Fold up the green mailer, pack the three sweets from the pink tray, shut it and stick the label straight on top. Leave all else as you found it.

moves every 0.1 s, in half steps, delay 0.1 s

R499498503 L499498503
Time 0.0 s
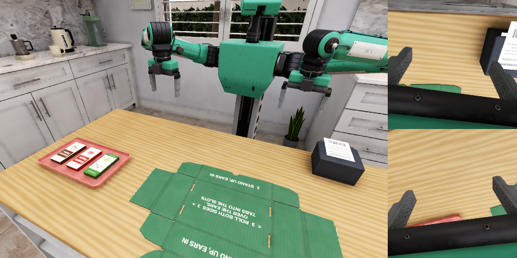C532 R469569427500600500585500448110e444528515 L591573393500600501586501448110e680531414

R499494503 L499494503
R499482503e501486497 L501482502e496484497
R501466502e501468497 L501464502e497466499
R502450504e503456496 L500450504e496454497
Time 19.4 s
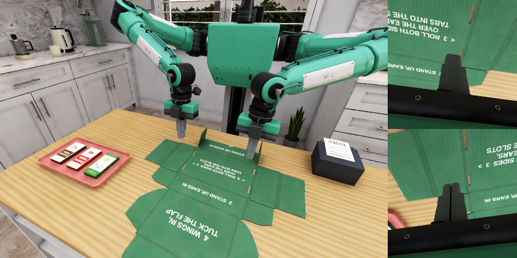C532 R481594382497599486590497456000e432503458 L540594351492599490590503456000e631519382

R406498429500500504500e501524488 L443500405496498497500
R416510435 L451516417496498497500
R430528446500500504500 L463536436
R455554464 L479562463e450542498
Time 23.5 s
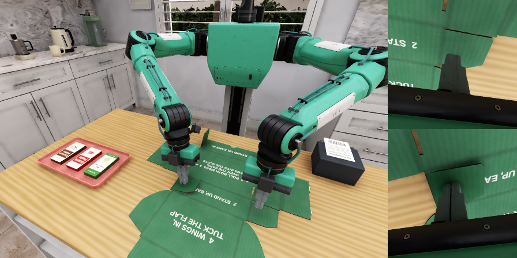C532 R490615351510597479589482458000e448526440 L548610323494599488590501457000e625531381

L575506467
L554514477
L531524486
L513530495
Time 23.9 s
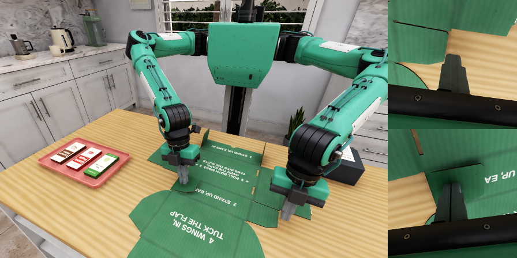C532 R490615351509597479589482458000e448526440 L560613317494599488590501457000e632533381

L503530501
L499518503
hold
hold
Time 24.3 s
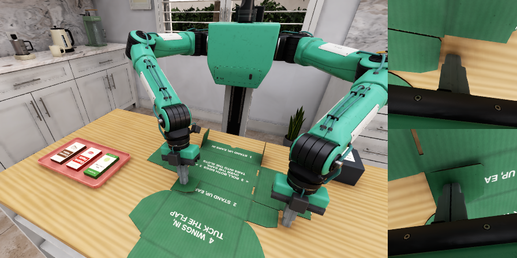C532 R490615351510597479589482458000e448526440 L561617317494599488590500457000e631535381

L498502501
L498504501
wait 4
L490504507
L482502514
L480502514
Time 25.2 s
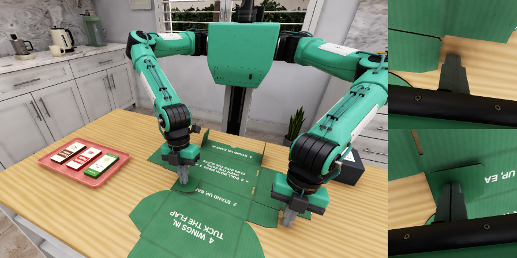C532 R490615351509597479589482458000e448526440 L561617317494599488590500457000e631536381

L485500510
L490496507506502512500
L492490506513504525500
L492482506514504533500
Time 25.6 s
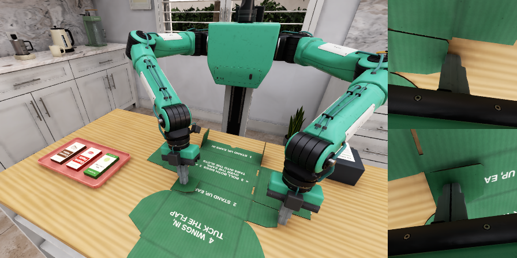C532 R490615351509597479589482458001e448526440 L558617318492599489590502457000e631536381

L490474507515504535500
L484468508514504531500
L477464512512504523500
L466462517505502509500e490492498
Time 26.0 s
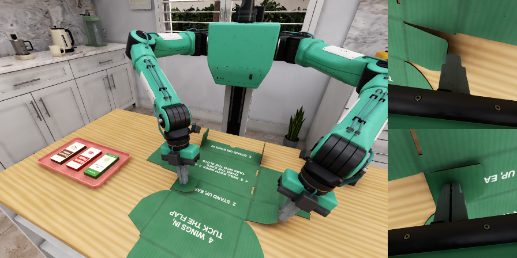C532 R490615351509597479589483458001e448526440 L558613319470595499586527456000e638540383

L458464523498500496500e474474493
L444474531493498486500
L435486535490498480500
L424498541494500483500
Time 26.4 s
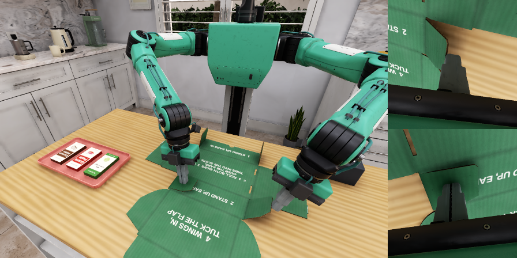C532 R490615351509597479589483458001e448526440 L549605323472596498586524456000e633534382

L427498537495500491500
L434518533498498496500e445504497
L446538527e453516499
L463544521500500500500e462522499
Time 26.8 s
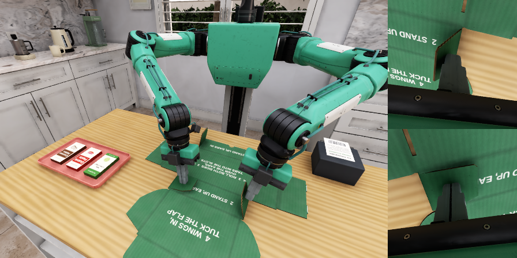C532 R490615351509597479589483458001e448526440 L536607329478598495588517456000e624533381

L479540513
L493530504
L499522503
L501510502
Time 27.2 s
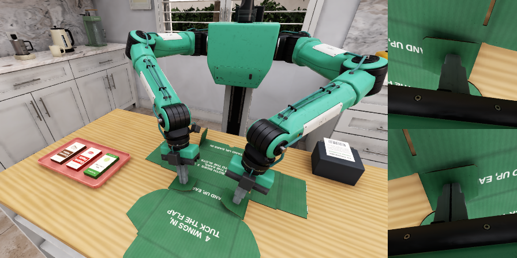C532 R490615351510597479589482458001e448526440 L530615332479598495588517456000e619537381

L501508502
hold
hold
R496466504503500505500 L503468501497500495500
R488426508505500511500e507452501 L504428498495500489500
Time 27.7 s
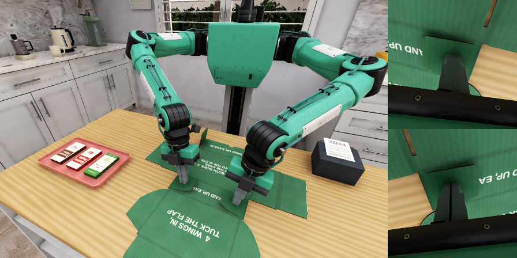C532 R490615351509597479589482458001e448526440 L530616332478597495588517456000e619538381

R481394512506502512500e505432509 L511396495494500488500
R483396520506496512510e505438509 L524396499494504488540
R508432521504464512500 L538428517494528488540
R539474523503430510500 L544468538495556487540e532476502
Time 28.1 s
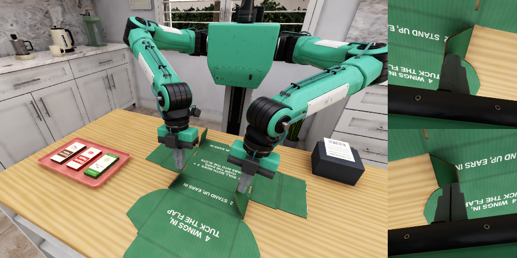C532 R487597353502599483591491458000e448513442 L533598330486599491589508454005e620527381

R553498525503412510500 L549490547497570486533e538482503
R556504526502408508540 L547490548497572486500
R560514530501408506540e510522488 L547488553497572486500
R565530535500406504540e512524487 L546490555498570487540
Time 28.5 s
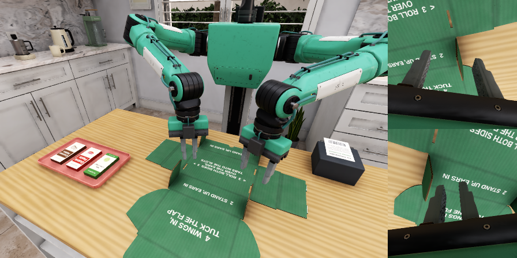C532 R497595358504599487597499523041e448514441 L543593340493600493554498416060e631521382

R571544538499408503530e512538485 L543494559499564489500
R572554540500412500500e512546485 L538502566502560490500
R563558535499424498500e514550484 L533508575504556494500
R548556527499440498500e515546486 L532510580504552496500
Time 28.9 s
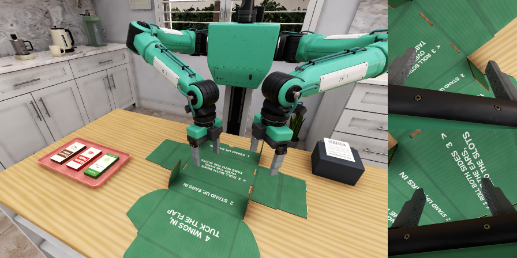C532 R512605366510599491564501577080e451522439 L552593353497600495510495401100e641520384

R527552518499464498500e515542486 L532510580504550496500
R511546508500484500500 L532510580504548496500
R502538504 L530510581504550496500
R499530503 L527510576504546496500
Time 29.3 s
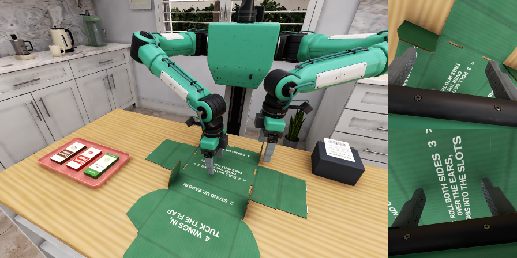C532 R517615368512599494544500590080e453527437 L558595368498600498478498403100e647520386

L517506547503528496500
R499518503 L506504517502510499500
hold
L497498499500500500500
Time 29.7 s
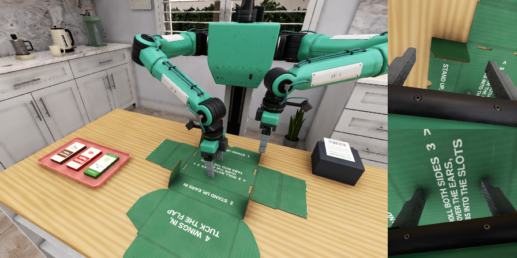C532 R517616368512599494544500590080e453529437 L562597378500600500457500410100e651521387

L498506501
L496542502e488514495
L494574501
L492560497
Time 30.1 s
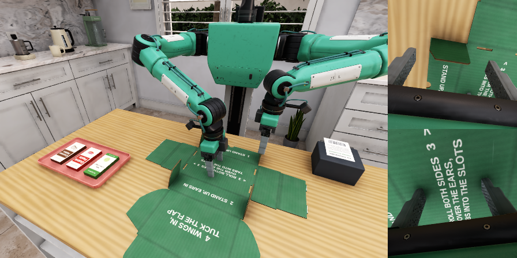C532 R517616368512599494544500590080e453529437 L561600378500600500457500410100e650523386

L492524493
L492496484
L488486477
L485472470
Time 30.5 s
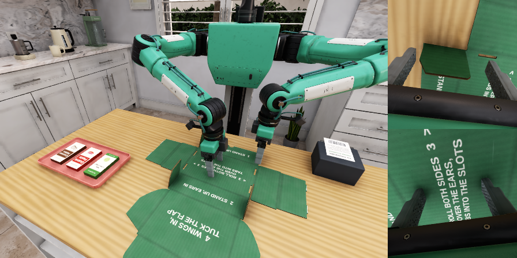C532 R517616368512599494544500590080e453529437 L560608377500600500457500410100e648526385

L479460463500500500500
L476456452
L473460446498498501489
L472470445e465486493
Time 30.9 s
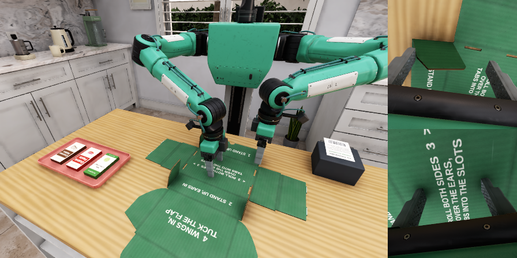C532 R517616368512599494544500590079e453529437 L556600368501600501457501410101e643524384

L472484445498500501477
L474500448
L477512455496500502487
L482522464
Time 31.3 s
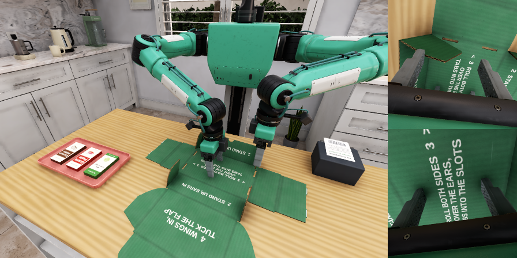C532 R517616368512599494544500590079e453529437 L551597357501600502457502410068e636523383

R500510504 L486526471
R496470506 L492522484
R496422509e486456512 L498516496
R496388511e487438513
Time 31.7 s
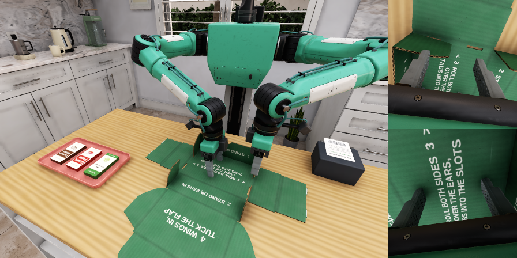C532 R517613368512599494544500590080e451525438 L548600352500600501457501410063e633525382

R505392518e489440514
R522430547e488456515
R536468576e486466516
R542496588e488478513
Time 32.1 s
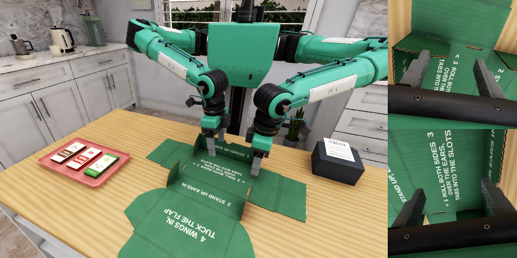C532 R518595373512599493544501590080e449515441 L548600352500600501457501410063e633525382

R539506581e495486507
R524508553
R508504521
hold
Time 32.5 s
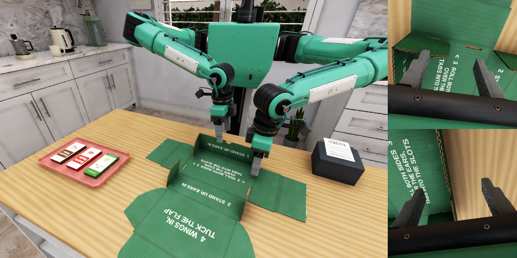C532 R526595389512599493544501590080e447511443 L548600352500600501457501410063e633525382

hold
hold
hold
R500532496500504500500
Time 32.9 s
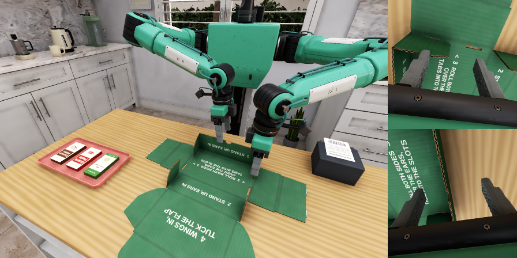C532 R526595389512599493544500590080e447511443 L548600352500600501457501410063e633525382

R499564489500508500480
R495562487
R494534488
R497514495
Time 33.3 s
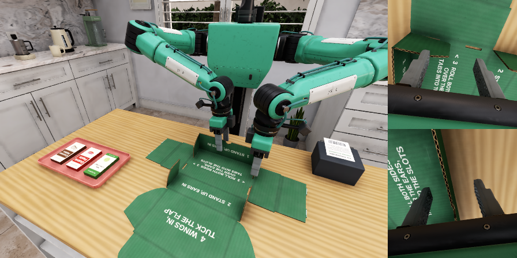C532 R525606386512599493547500588060e448518441 L548600352500600501457501410063e633525382

hold
hold
R501498502500500500460
R501498502500500500460
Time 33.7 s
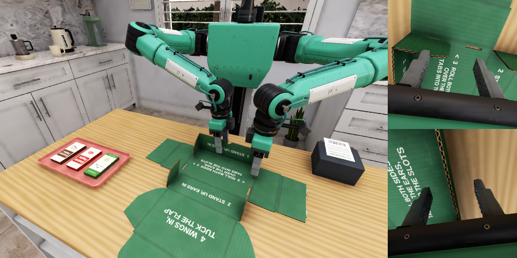C532 R525607386512599493547500588060e449519440 L548600352500600501457501410063e633525382

R500498500498500501460
R498498501498500501471
R499498503500500500500
hold
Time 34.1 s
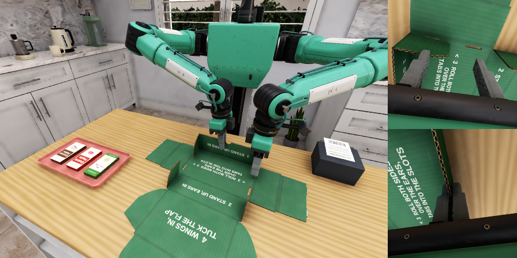C532 R525607386512599492547501588003e449519440 L548600352500600501457501410063e633525382

R499500503
R499506503e502500499
R499510503 L504504504
R499512503 L504480504e498486501
L499458498499500498537
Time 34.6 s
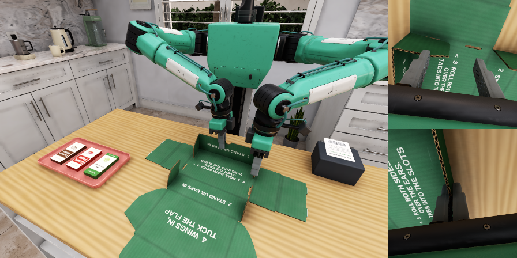C532 R525607386512599492547501588003e449518440 L548600352500600500457500410063e633525382

L482462469499502498500
L466488441500504500500
L455504424
L456508422500502500500e421520495
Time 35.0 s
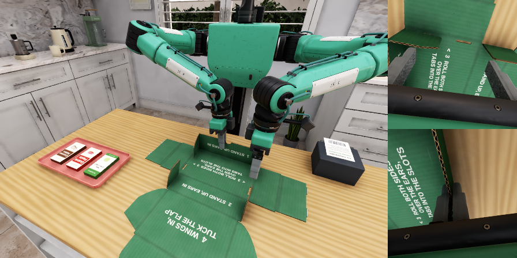C532 R525607386512599492547501588003e449518440 L544595344500600501456501410100e624524381

L456506422498504501500e413520497
L459506429e412522500
L476504456e440514501
L492502484
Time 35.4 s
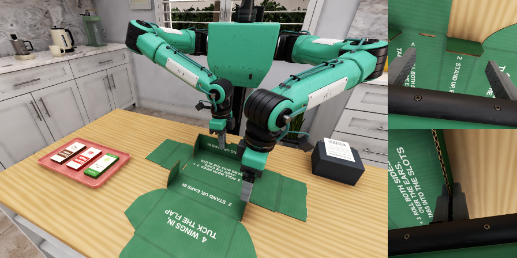C532 R525607386512599492547501588003e449518440 L536596330500600501454501411100e612527381

hold
L501498502
L500506500
L503542501
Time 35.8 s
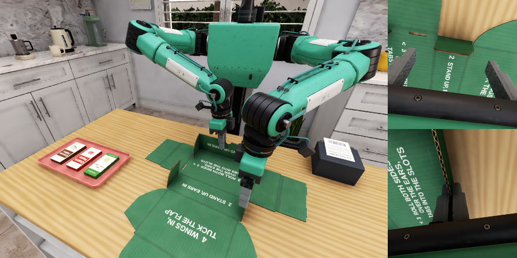C532 R525607386512599492547501588003e449518440 L535596327500600500454500411100e609527381

L505576502
L507562505
L507524510
L509496518
